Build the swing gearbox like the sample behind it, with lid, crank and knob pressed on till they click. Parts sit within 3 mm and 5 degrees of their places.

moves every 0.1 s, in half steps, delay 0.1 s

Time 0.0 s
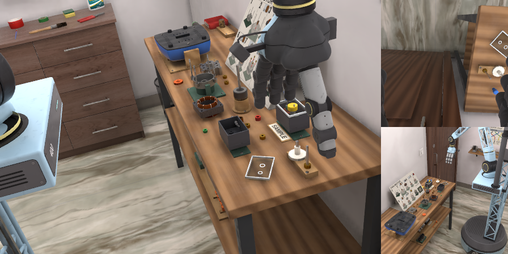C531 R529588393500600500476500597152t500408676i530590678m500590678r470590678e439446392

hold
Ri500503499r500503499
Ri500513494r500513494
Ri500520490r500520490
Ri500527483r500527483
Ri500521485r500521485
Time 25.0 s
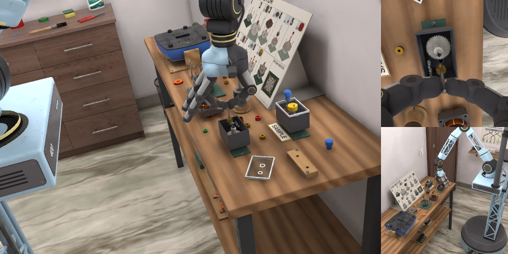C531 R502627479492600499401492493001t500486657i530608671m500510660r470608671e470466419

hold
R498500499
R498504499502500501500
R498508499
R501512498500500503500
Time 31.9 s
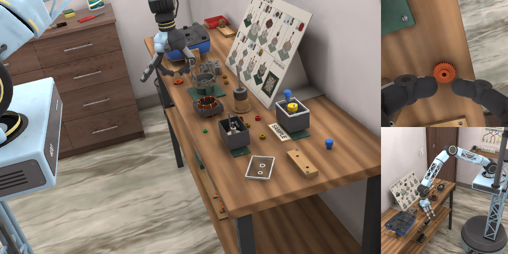C531 R461647590500600500400500510017t500479658i530622660m500519660r470622659e454504499

R498522499
R500512500
hold
R501502498
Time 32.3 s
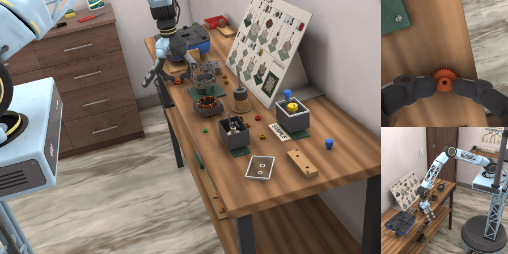C531 R462651589500600500400499510018t500479658i530622660m500519660r470622659e455508501

hold
hold
Rt500502501i500503497m500498500r500502498
Rt500505501m500495500
Rt500505500m500495500
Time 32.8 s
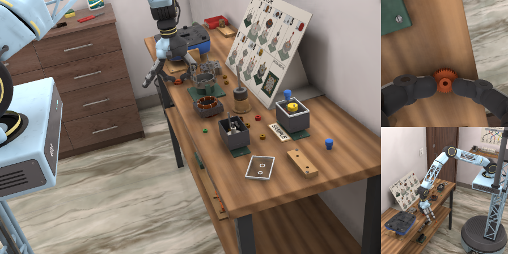C531 R462652589500600500400500510017t500479658i530621660m500519660r470622659e455508501

Rt500505500m500495500
Rt500504500m500495500
Rt500499500m500499500
Rt500500498i500503497m500496497r500502498
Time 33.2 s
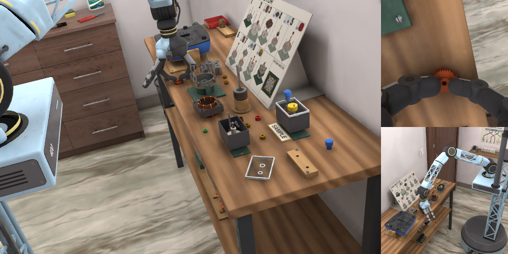C531 R462652589500600500400500510008t500483659i530621661m500514661r470621660e455508501

Rt500502497i500499501m500494496r500498501
R500496500i500495504r500494505
R500478500t500504498i500493506r500493506
R500454497500498500500i500492506r500494504
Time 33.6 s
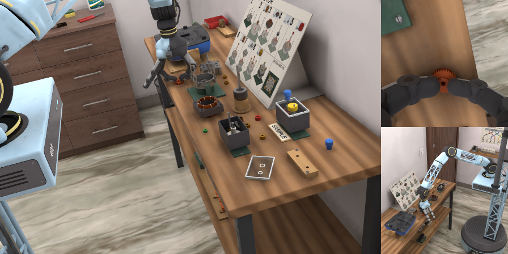C531 R462651589500600500400500510008t500482658i530618663m500513660r470616664e455508501

R502426491500496500500i500493505r500495503
R506406484500494500500r500495503
R513398469500492500500i500499501r500493504
R518400453500492500500r500492504
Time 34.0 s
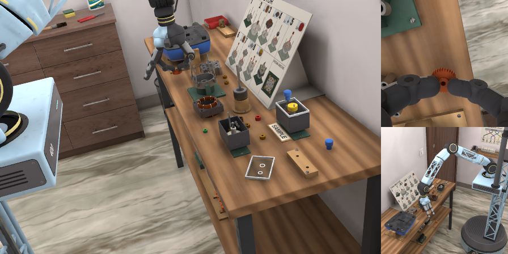C531 R462638588500600501400500507008t500482658i530607671m500513660r470609669e454498495

R523410435499492502500
R527422424497494500500r500494503
R533438413499494502500r500493503
R537450406499492502500
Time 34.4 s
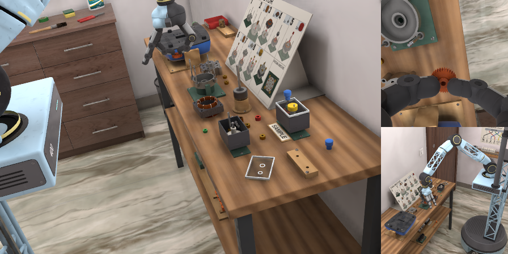C531 R466621578500600501400500502008t500482658i530608670m500513660r470601673e455483481

R539462400499492502500
R538470399497492500500
R537480396497492500500
R539486394499492502500
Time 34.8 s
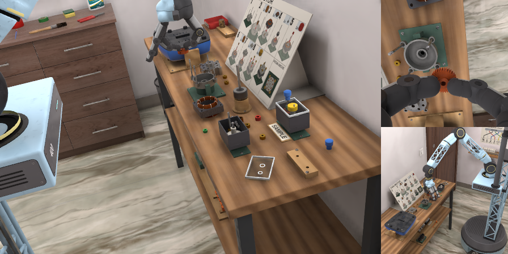C531 R473611558500600501400500497008t500482658i530608670m500513660r470595676e457471464

R540494393499494502500
R540496393500494500500
R539500394500492500500
R540502393499492502500
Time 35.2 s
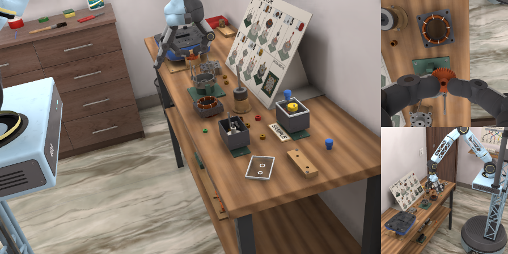C531 R482608533500600501400500491008t500482658i530608670m500513660r470595676e458464448

R540506393497494500500e499480439
R540508393497494500500e497482441
R539510394500492500500e502486442
R539516394500492500500e507492441
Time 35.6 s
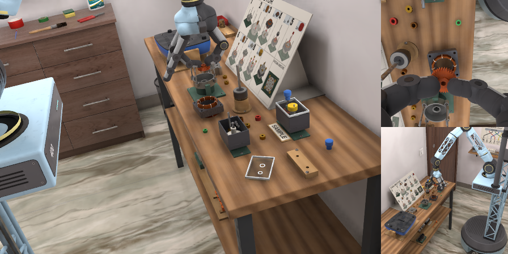C531 R490609511500600500401500485008t500482658i530608670m500513660r470595676e458459434

R537524396497492500500e512498445
R535532402497494500500e515506450
R533542413500494500500e522512461
R528550429500494500500
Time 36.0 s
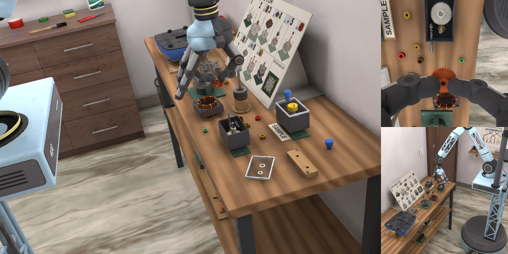C531 R498614489499600500402499480008t500482658i530608670m500513660r470595676e460458422

R516546456
R507538480498498499500
R502524494498498499500
R501514498500498500500
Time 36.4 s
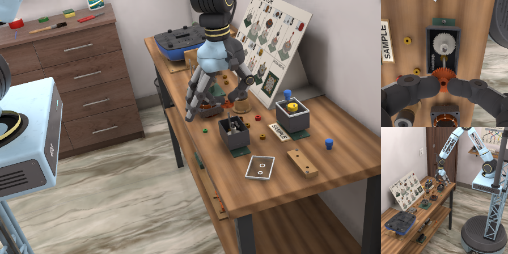C531 R502624479499600500403499476008t500482658i530608670m500513660r470595676e466462419

hold
hold
hold
hold
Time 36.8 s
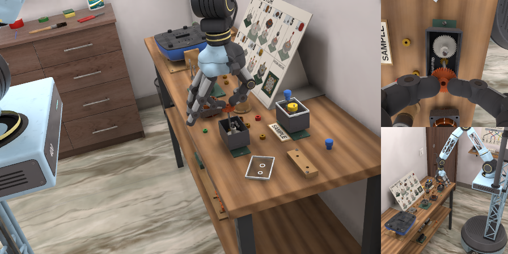C531 R502625478499600500403499476008t500482658i530608670m500513660r470595676e467463419

hold
R498504499500500497500
R497508500
R499510502500500497500
R500512500
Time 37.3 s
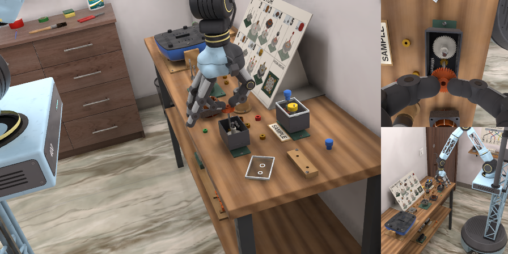C531 R502626478500600500403500476008t500482658i530608670m500513660r470595676e466463420

R500512497
R498510499
R500510500
R499510502
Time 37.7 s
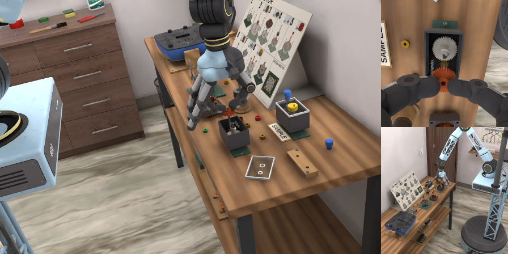C531 R502629478501600500403501476008t500482658i530608670m500513660r470595676e467464422

R500512500
R500510500
R501510498
R501510498
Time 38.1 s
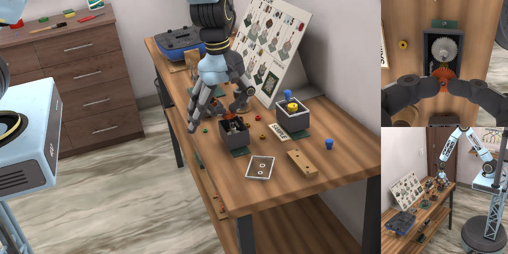C531 R502631479501600500403501476008t500482658i530608670m500513660r470595676e469465423

R500510500
R500510500
R500512500
R500512500
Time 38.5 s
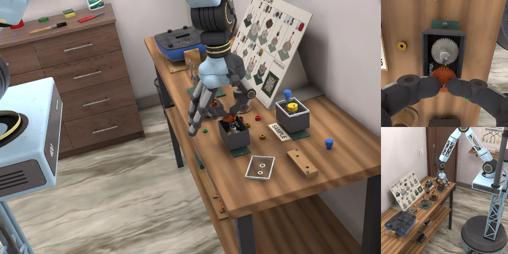C531 R502633478501600500403501476008t500482658i530608670m500513660r470595676e470467424

R499510502
R499510502
R500510500
R501510498
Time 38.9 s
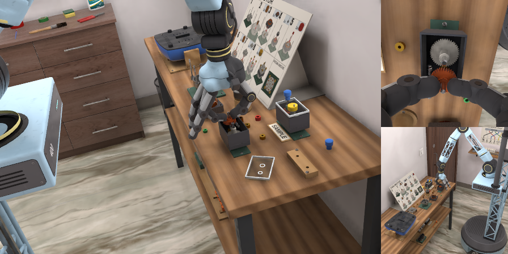C531 R502636479501600500403501476008t500482658i530608670m500513660r470595676e471468425

R500510497
R498510499
hold
hold
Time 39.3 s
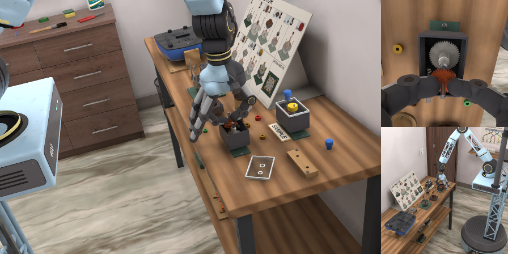C531 R502638478501600500403501476008t500482658i530608670m500513660r470595676e472469426

R500500500
hold
Rm500496499
Rt500501499m500499499
Rt500499500m500501500
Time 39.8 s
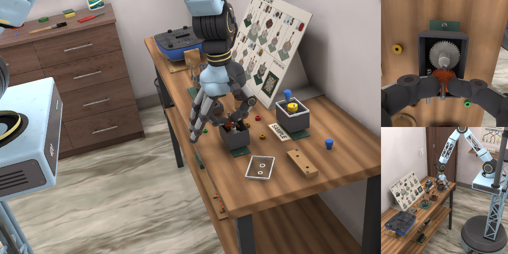C531 R502638478501600500403501476008t500483658i530608670m500514660r470595676e472469427

hold
Rt500498500m500501500
Rt500498500i500507495m500503500r500513493
Ri500512491m500503500r500520489
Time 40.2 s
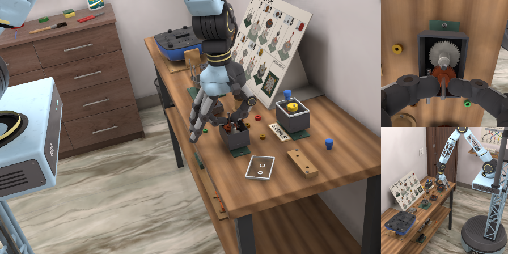C531 R502638478501600500403501476009t500482658i530608670m500514660r470595676e472469427

Ri500512491r500518490
R500496500i500509492r500514491
R500480500r500509493
R500458500i500505496r500507494
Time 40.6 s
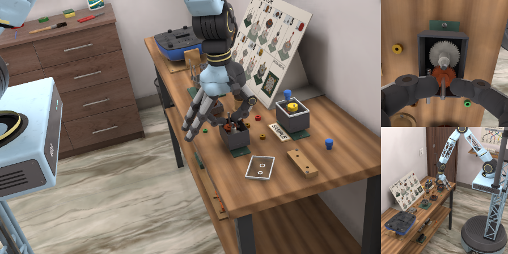C531 R502638478501600500403501476013t500480658i530619662m500517660r470616664e472469426

R495432503r500505496
R488420511r500504497
R467430533i500504496
R448452553
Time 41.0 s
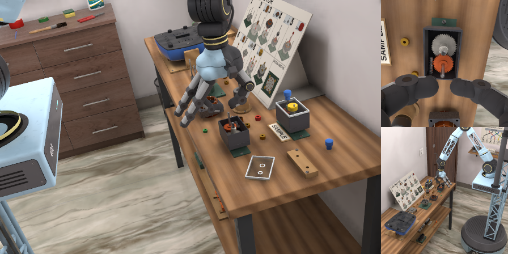C531 R501625480502600500403502476014t500480658i530622660m500517660r470624658e465462421

R435490566499500502500i500504497r500501499
R436526564i500505496
R452564548500500503500i500503497
R470582533
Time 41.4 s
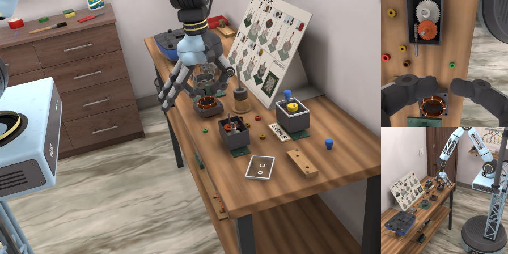C531 R489622492501600500403501476014t500480658i530624657m500517660r470623658e460459429

R484580516
R491566508i500503497
R496546502
R500530500
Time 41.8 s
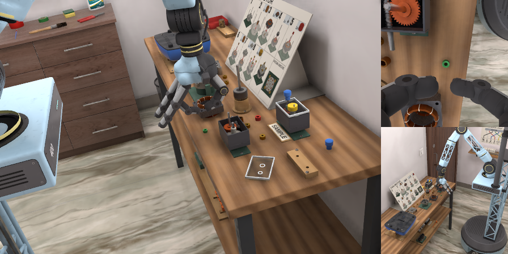C531 R484638496500600500403500476014t500480658i530622660m500517660r470623658e467468441

R501516498
R500508500
R499504502
hold
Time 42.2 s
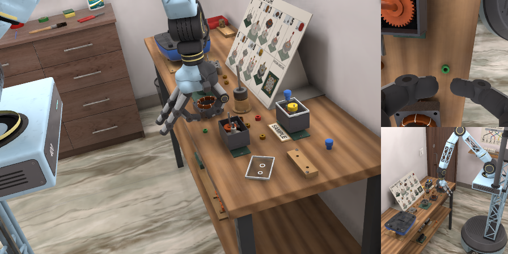C531 R484643496500600500403500476014t500480658i530622659m500517660r470623658e469471444

hold
hold
R501520498t500498500m500502500
R500542500
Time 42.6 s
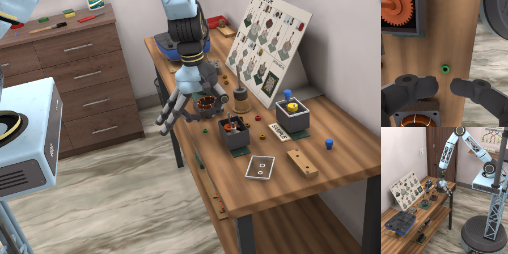C531 R484643496500600500403500476014t500480658i530622659m500517660r470623658e469471445

R500546500t500499500
R499534502
R498522499
R498514499
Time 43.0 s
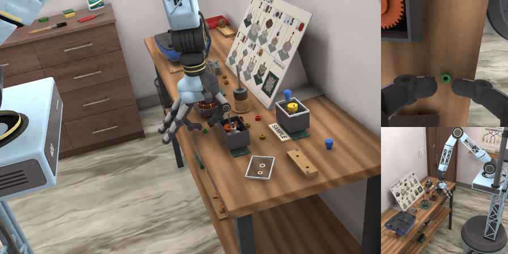C531 R484651496500600500403500476017t500479658i530622659m500519660r470623658e472476450

hold
hold
hold
R500500500
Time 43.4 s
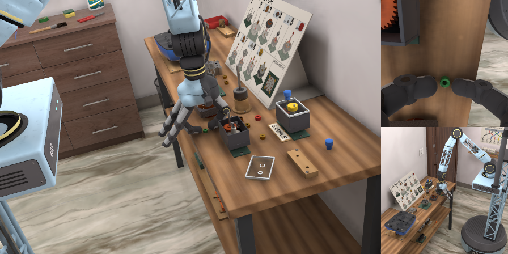C531 R484653496500600500403500476017t500479658i530622659m500519660r470623658e472477451

Rt500502500i500502498m500498500
Rt500506500m500495500
Rm500495500
Ri500503497m500495500
Rt500504500m500495500
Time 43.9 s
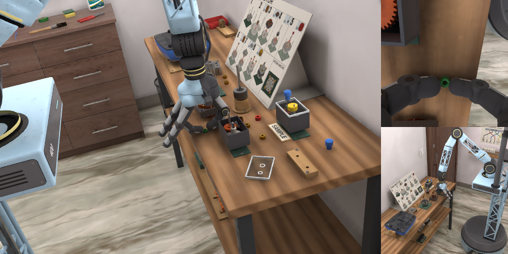C531 R484653496500600500403500476008t500484658i530621660m500515660r470623658e472477451

Rm500495500
Rt500500499m500498499r500501499
Rt500501498i500501499m500496497r500498501
R500498500t500502497i500497503r500494505
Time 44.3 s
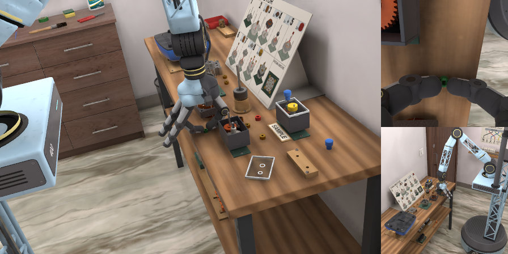C531 R484653496500600500403500476006t500484659i530621661m500513661r470623659e472477451

R500484500t500504498i500495504m500495498r500493506
R503464497500502500500i500494504m500495498r500495504e491476474
R516444484500506500500i500495504r500497502e486464452
R529432472502510501500i500494504r500497502e485460433
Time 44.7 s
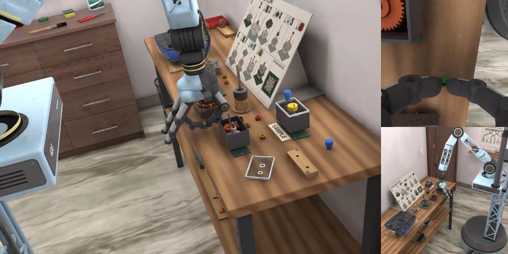C531 R485648496500600500403500477006t500484658i530614666m500513660r470614666e471475449

R544428456502514501500i500494504
R555428447500514500500i500497502r500497502
R556434445500514500500i500496502r500496502
R551444451500512500500
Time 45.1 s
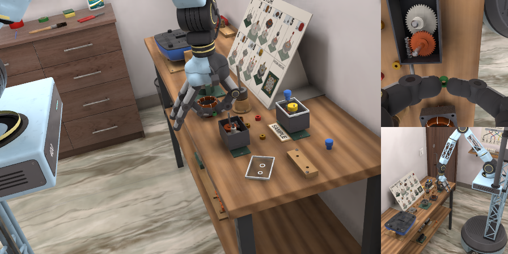C531 R493635488500600500401500485005t500484658i530609669m500513660r470611668e467466433

R539462462500510500500i500497502r500496502
R526480475499506502500i500496502r500495503
R514496486r500494503
R506504492498502499500
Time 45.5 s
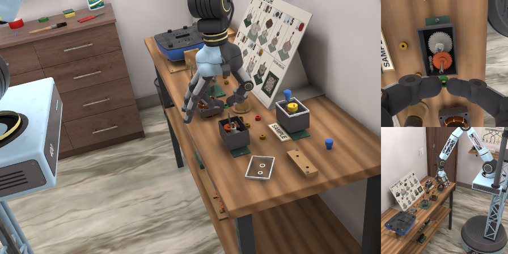C531 R501626480500600501400500492005t500484658i530605672m500513660r470606671e465462423

R503504497i500497501r500497502
hold
hold
hold
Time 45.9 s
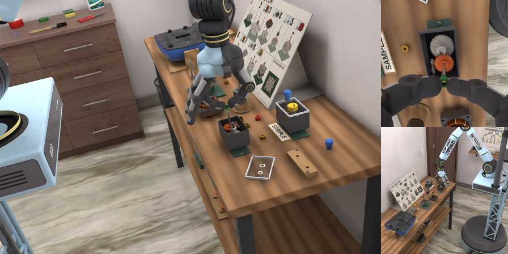C531 R502626479501600500400501493005t500484658i530600674m500513660r470601674e465462423

hold
R500504500500500503500
R501508498501500506500
R503510497501500506500
R501510498
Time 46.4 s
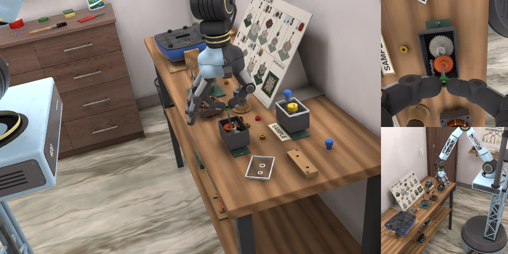C531 R502627479499600500400499493005t500484658i530599674m500513660r470600674e467464422

R500512500
R500512500
R500512500
R499510502
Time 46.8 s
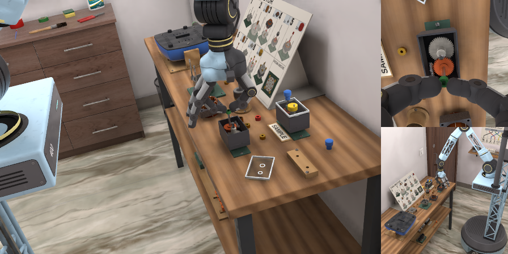C531 R502630478497600500400498493005t500484658i530599674m500513660r470600674e469465422

R500510500
R500510500
R498512499
R500512500
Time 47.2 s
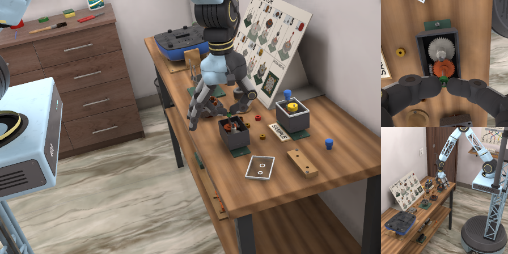C531 R502632479498600500400498493005t500484658i530599674m500513660r470600674e470467423

R500512500
R500510500
R500510500
R500510500
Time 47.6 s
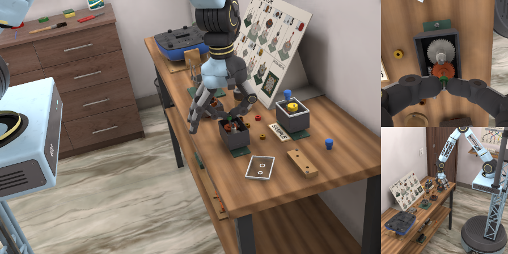C531 R502634479497600500400497493005t500484658i530599674m500513660r470600674e471468424

R500512500
R498512499
R500512500
R500510500
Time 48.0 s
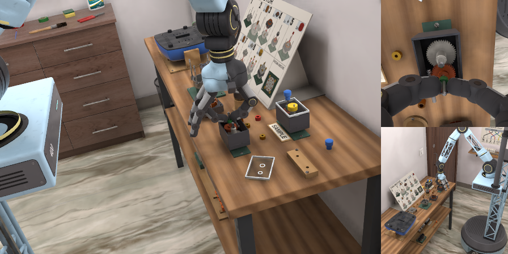C531 R502637479498600500400498493005t500484658i530599674m500513660r470600674e473469425

R500508500
hold
hold
hold
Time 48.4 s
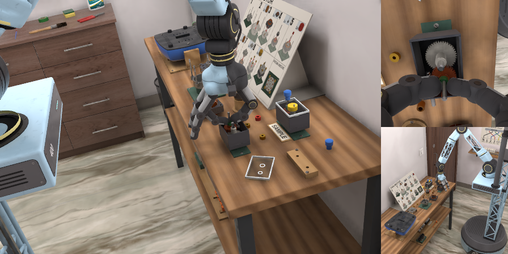C531 R502638479497600500400498493005t500484658i530599674m500513660r470600674e474471426

Rt500502499m500497499
Rt500500499m500499500
Rt500499500m500501500
hold
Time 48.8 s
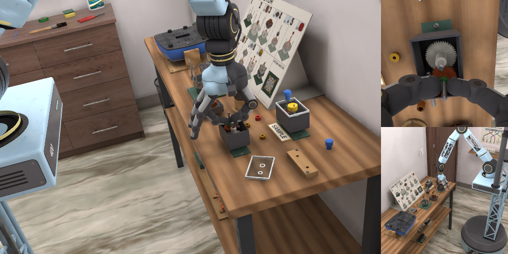C531 R502638479498600500400498493006t500484658i530599674m500513661r470600674e474470426

Rt500498500m500502500
Rt500495500i500512493m500505500r500512493
Rt500496500i500518489r500515490
Ri500518488r500513491
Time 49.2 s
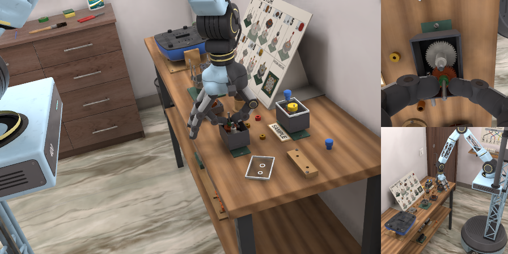C531 R502638479498600500400498493012t500481658i530606670m500516660r470607671e474470426

Rm500502500r500511492
Rm500502500
Ri500502499
hold
